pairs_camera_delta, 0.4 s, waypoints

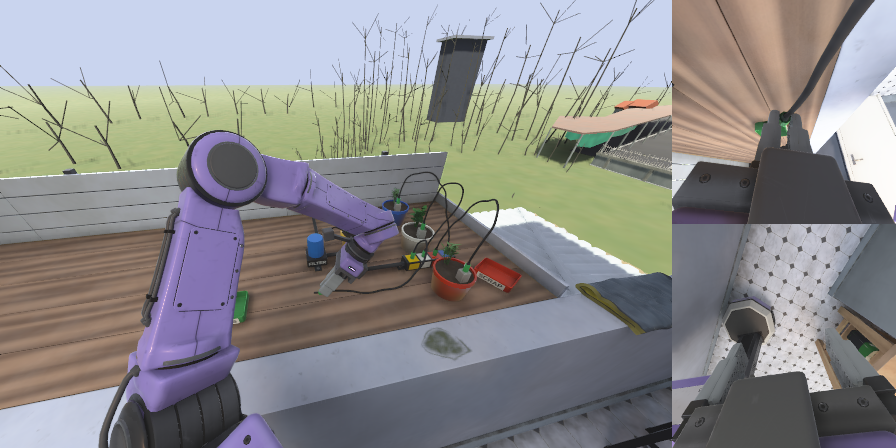R 553 202 9, 0 84 54, 75 36 -56, 94. L -25 164 576, -59 75 30, -5 34 -94, 12. Base. Head 41 33. Camera 549, 0 -84 -54

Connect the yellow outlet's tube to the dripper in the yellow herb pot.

R: position x=+0 y=+0 z=+0 | L: position x=+34 y=-52 z=-13 rotation rx=-13.9 ry=+24.5 rz=+9.4 grip=-12 | base forward=+0 left=+0 turn_left=+0.0 | head pan=-0.2 tilt=+0.0
